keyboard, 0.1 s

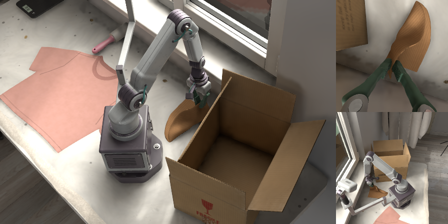R -6 1584 1213, 1 99 -12, -75 9 66, 4. Camera 1685, -7 80 60, 100 8 0

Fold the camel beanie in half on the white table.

> a7 f2 w7 k1 q1 l2
